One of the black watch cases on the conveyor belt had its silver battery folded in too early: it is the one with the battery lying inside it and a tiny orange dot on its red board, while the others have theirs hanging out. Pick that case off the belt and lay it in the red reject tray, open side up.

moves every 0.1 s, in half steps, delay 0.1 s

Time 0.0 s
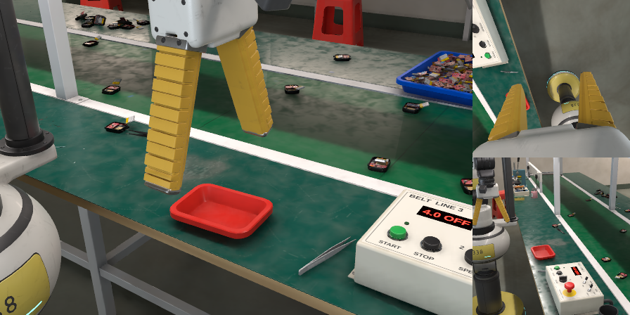C528 R494564367500600500442500419111e399465411

hold
R505504510500498500500
R513508524500492500494
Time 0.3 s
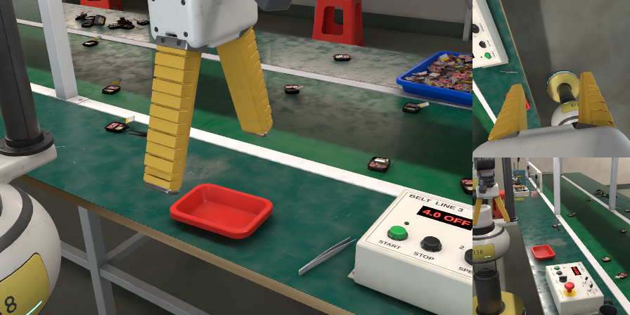C528 R494564368500600500442500418111e399465411

R526516546500484500500
R539526567500476500490
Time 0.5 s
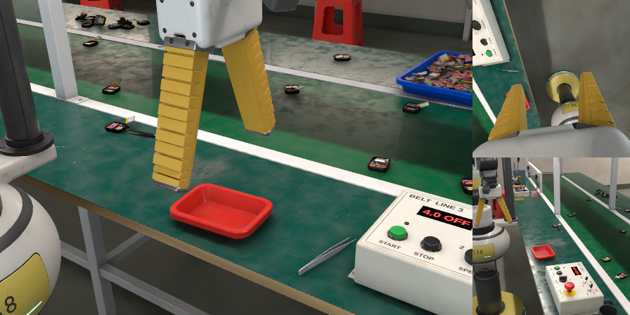C528 R496565371500600500445500416106e399465411

R546532582500470500500
R549532588500466500495
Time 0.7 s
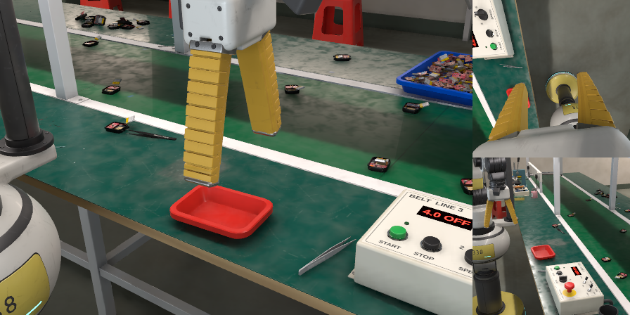C528 R501569381500600499456499410101e403466411

R550532590503464500500
R549532588503464500496
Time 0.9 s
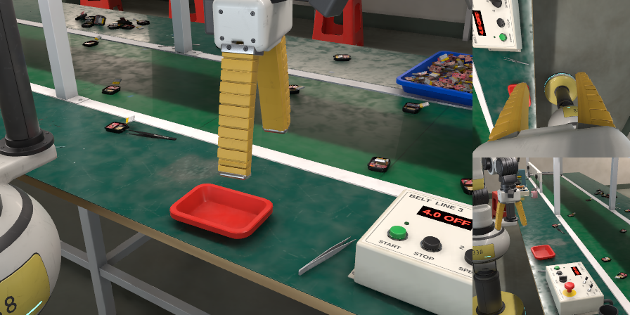C528 R506572390499600499468499405096e408466411

R548532586501462499500
R548530583501464499496
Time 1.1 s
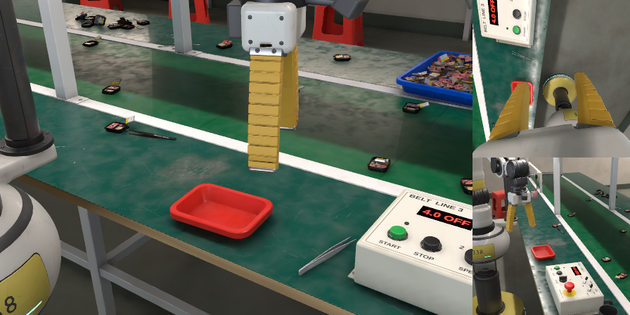C528 R510575397499600499478499402092e410467411

R546530582503464500500
R546530582503462500496
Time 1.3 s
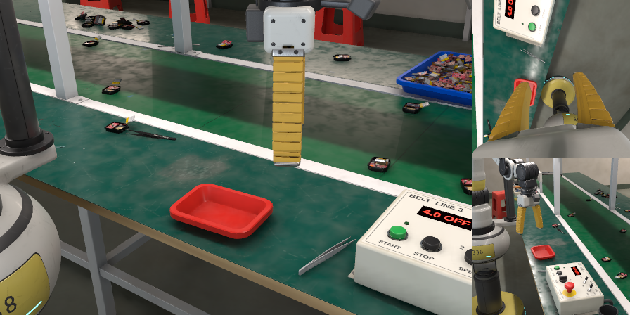C528 R516579408499600499495499400089e418469413

R545530578501462499500
R544528579501462499496
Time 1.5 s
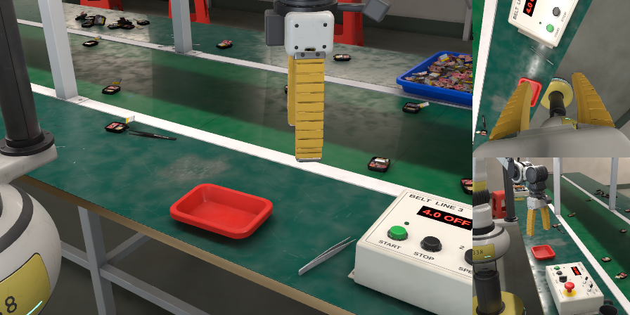C528 R521582416500600499508499400085e424470415

R546530579503462500500
R546530579503462500496
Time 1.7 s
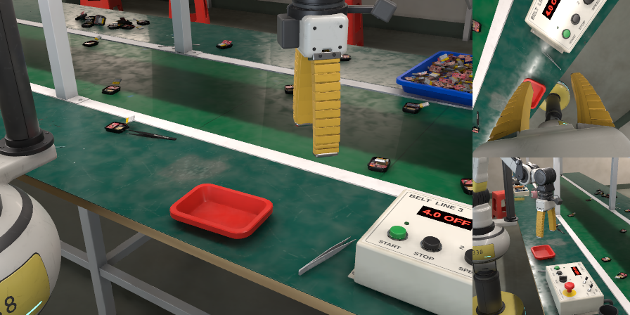C528 R526585425499600499522499403081e429473417

R543528576501464499500
R542528578501464499495
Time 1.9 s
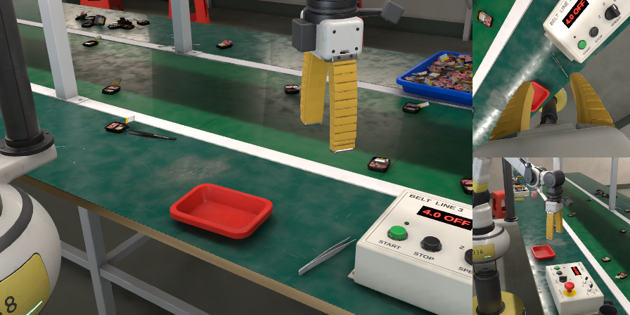C528 R530588433499600499535499406078e435475420

R545528581503464500500
R546528579503464500496
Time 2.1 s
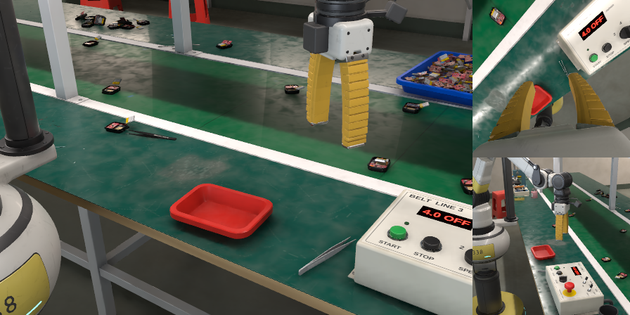C528 R535591442499600499547500412073e440479424

R544530579501464499500
R545530581501462499495
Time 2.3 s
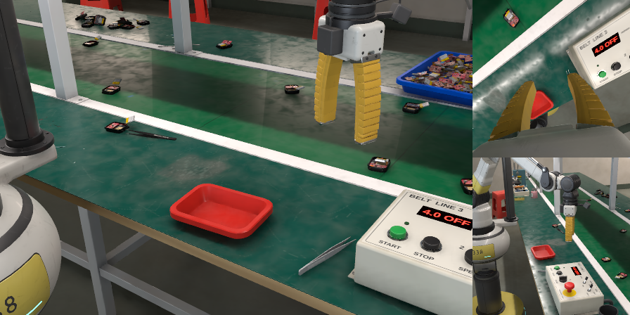C528 R540595450499600499559500419069e445483427

R546532582501464499500
R548536586501464499500
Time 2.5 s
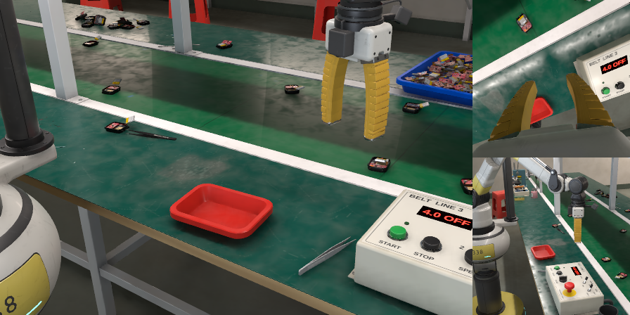C528 R545598459499600499569500428065e451487431

R549540588501464499500
R549542588501464499500
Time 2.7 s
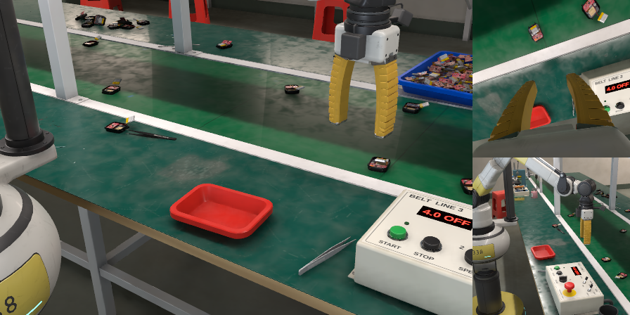C528 R550602468499600499578500437065e456493436

R549546585501466499500
R546548582501468499500
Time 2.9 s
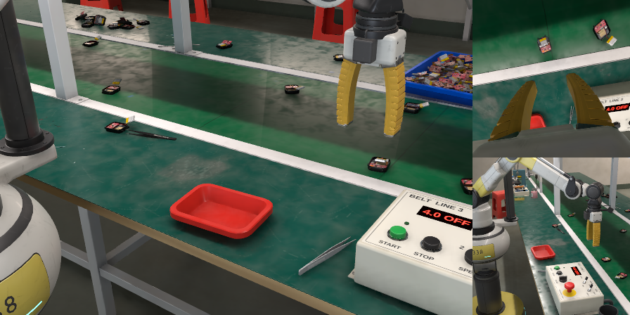C528 R555607477499600499585500448065e461501441

R539548570501476499500
R530544556501486499500
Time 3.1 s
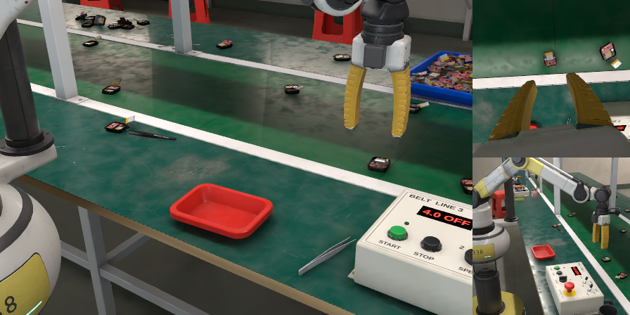C528 R559612485499600499590500457065e465509445

R522534537
R513524524
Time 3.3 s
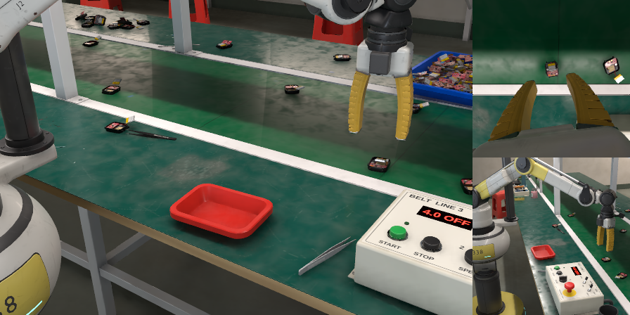C528 R561615489499600499591500459065e467512447

R507514512
hold
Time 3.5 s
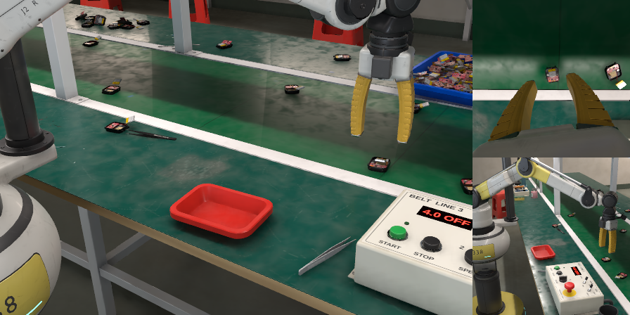C528 R562618491500600499591500459065e468516449

hold
hold
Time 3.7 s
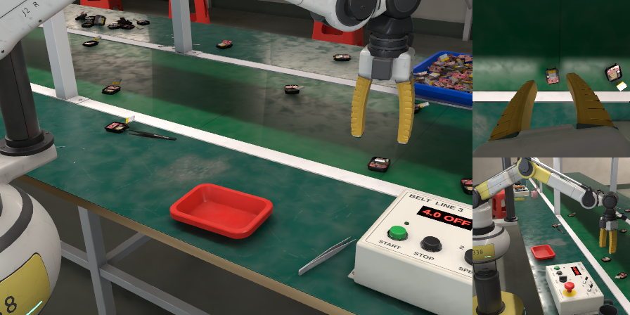C528 R563618491500600500591500459065e468516449

R500500500
hold
hold
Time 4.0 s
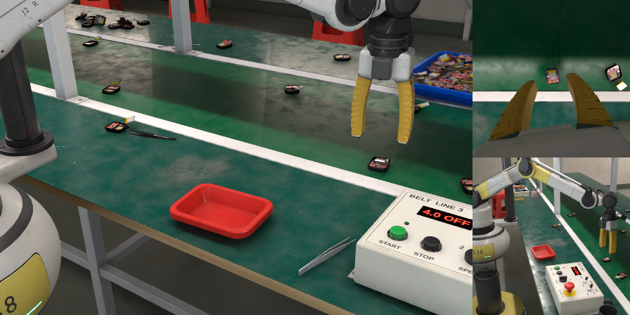C528 R563618491500600500591500459065e468516449

R503514503
R506528503
R509544505500502500500
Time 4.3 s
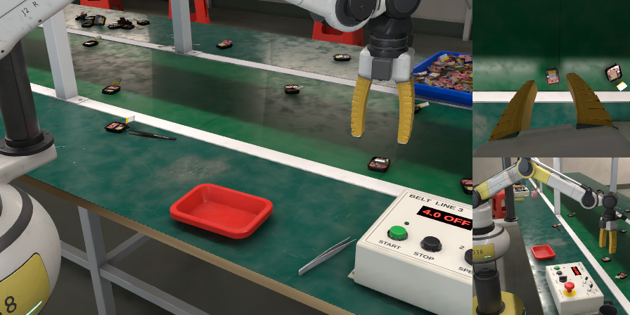C528 R563619491500600500591500459065e469518449

R507548504500504500500
R503544503
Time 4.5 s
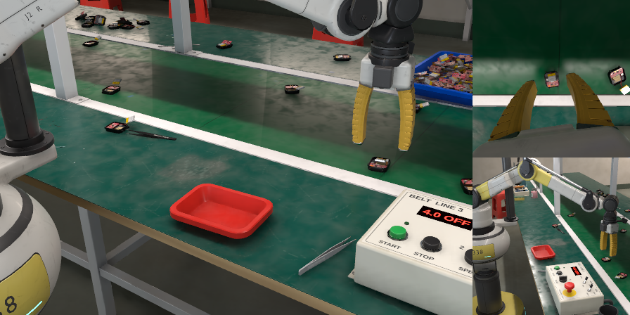C528 R564624492500600500591500458065e471522450

R501536501
R500526500
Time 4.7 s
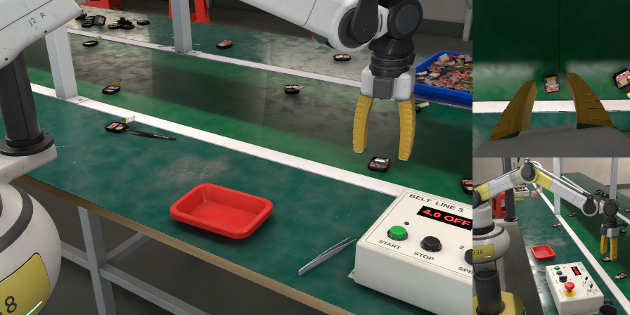C528 R564629492500600500590500457065e472524450

R500516500
hold
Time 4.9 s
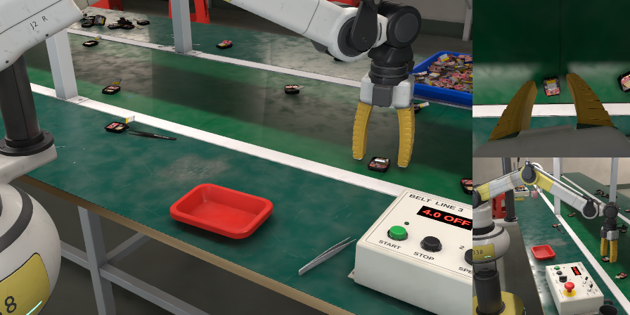C528 R564631492500600500590500457065e472525450

hold
R500500500500500500466
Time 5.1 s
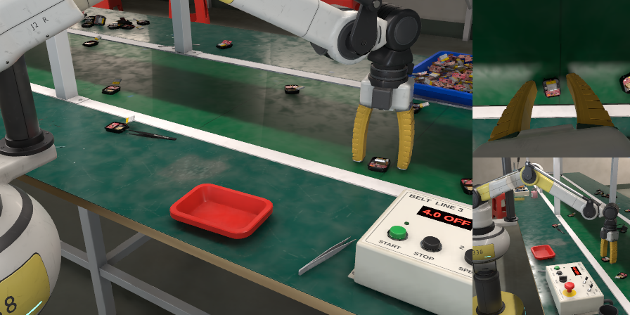C528 R564632492500600500590500457065e472525450

hold
hold
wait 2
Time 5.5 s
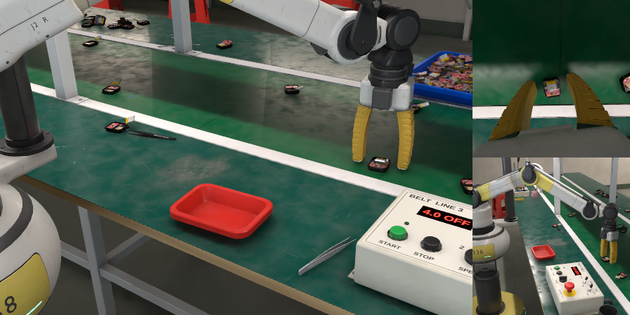C528 R564632492500600500590500457060e472525450

hold
hold
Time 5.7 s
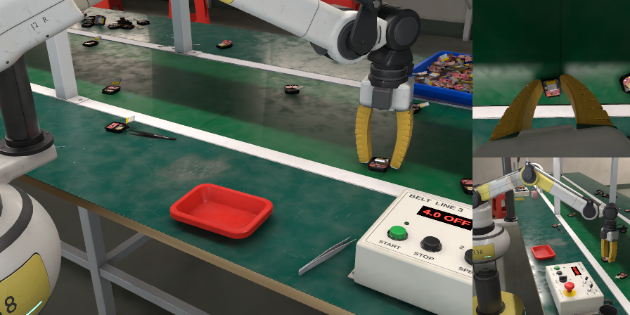C528 R564631492500600500590500457035e472525450

hold
hold
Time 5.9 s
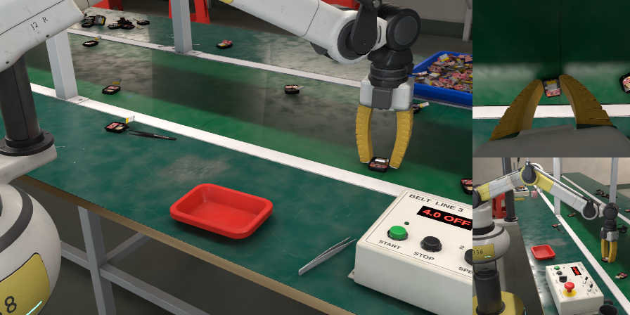C528 R564631492500600500590500457035e472525450

hold
R499492499
R494482497
R487468493
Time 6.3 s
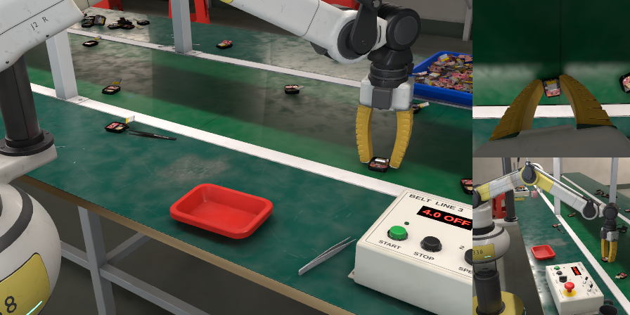C528 R564631492500600500590500457035e472525450

R478458488500502500500
R461452477
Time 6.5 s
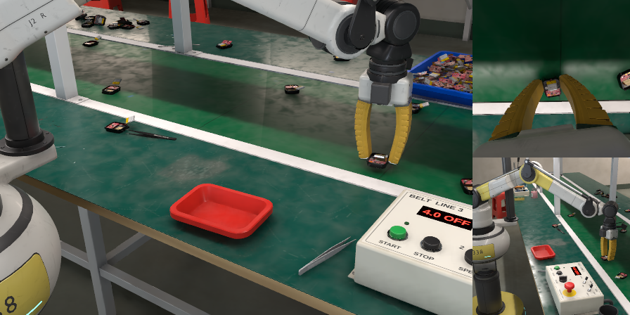C528 R562627491500600500590500457035e470519449

R445450468501502501500
R429454458501502501500
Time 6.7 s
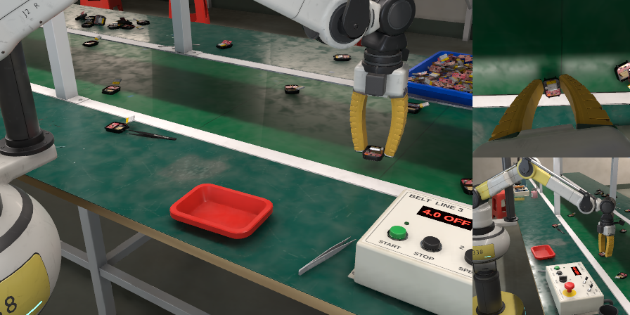C528 R558622488501600500590499456035e465510447

R418464450499504501500
R409476448
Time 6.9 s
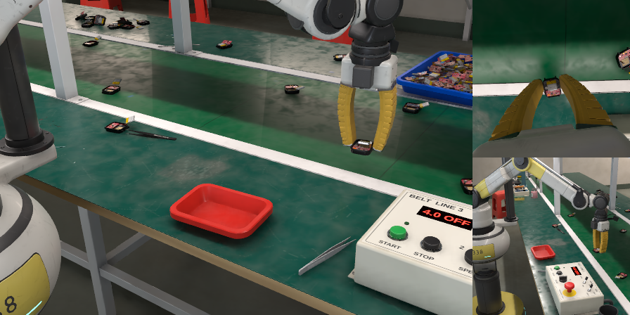C528 R550617484501600501589500455035e460501444

R409484448497504503500
R408492446
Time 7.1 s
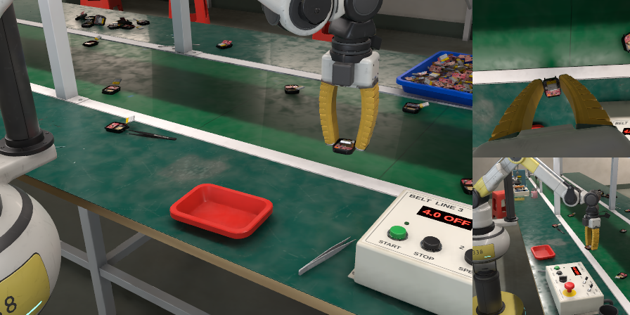C528 R543615479501600500589499454035e457497442

R406498445500504503500
R408500446500504503500
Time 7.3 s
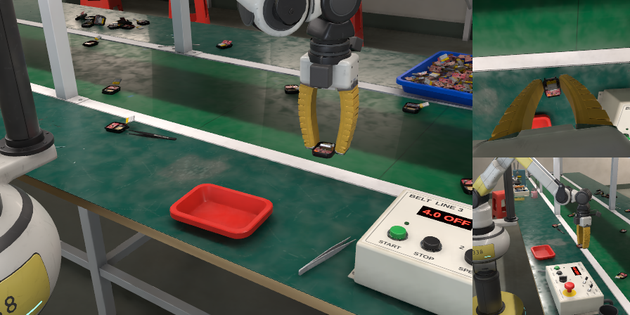C528 R533614474501600500588499453035e451490439

R406500445
R406500445497504503500
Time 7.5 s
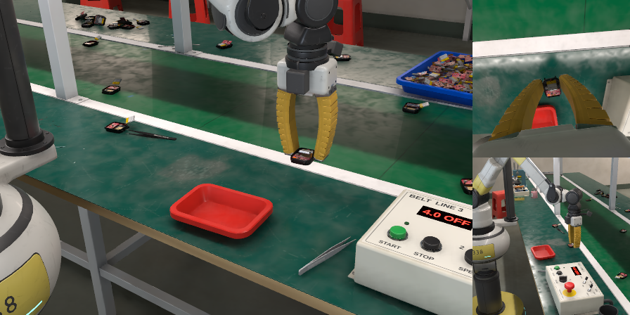C528 R521614467501600501587500451035e443483435

R409502448
R411504446499504501500
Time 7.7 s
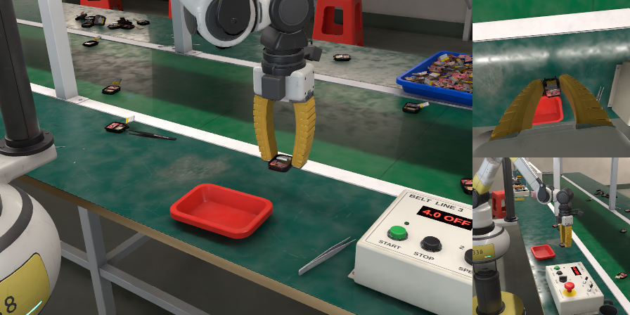C528 R514614462501600500587499451035e441481434

R416504449
R428506457
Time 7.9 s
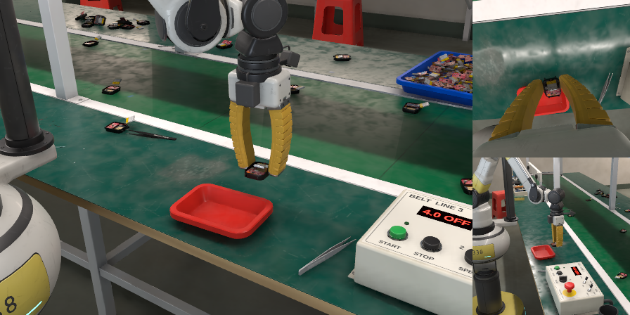C528 R502615455501600500586499449035e434476430

R441506467
R460506479
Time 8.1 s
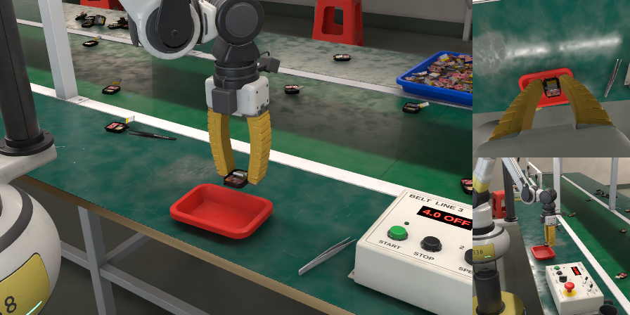C528 R496615452501600500586499449035e432475429

R475504485
R490502493
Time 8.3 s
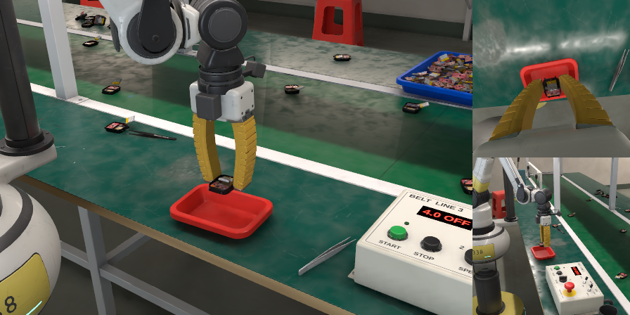C528 R492616449501600500586499449035e430474428

hold
R500500500
